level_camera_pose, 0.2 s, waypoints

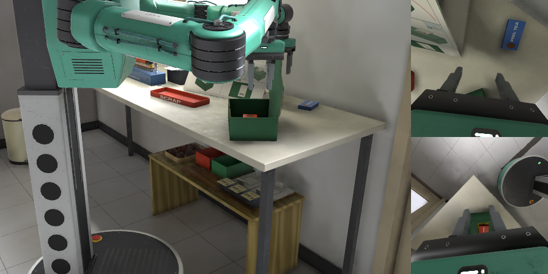R 151 272 1137, -1 100 0, -100 0 -7, 40. L 285 326 1625, 3 100 3, 81 0 -59, 71. Base. Camera 483, 0 35 94, 100 0 0
R538568534499600500400500493040 L571581656503600503581500441071 B500500500

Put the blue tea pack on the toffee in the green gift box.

L584586657506600508580500441074
